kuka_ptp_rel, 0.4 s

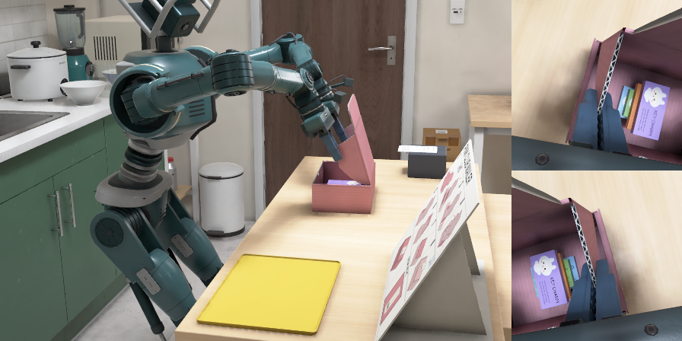R joints 110 30 -109 109 -104 72 -94, 507 -91 149, 47 -1 -88, -5 -100 -2, 2. L joints 104 34 -102 111 -108 78 -96, 505 107 148, 47 2 -88, 8 -100 2, 2. Torso joints 348. Base. Camera 700 -1853 609, -22 94 -27, 98 22 -2

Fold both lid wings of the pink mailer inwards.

R: PTP_REL {A1 -4.05, A2 0.12, A3 -6.56, A4 11.89, A5 -26.96, A6 1.07, A7 20.36}
R: GRIP(0.0)
L: PTP_REL {A1 -4.53, A2 0.72, A3 -6.94, A4 11.87, A5 -25.89, A6 0.90, A7 17.78}
L: GRIP(0.1)
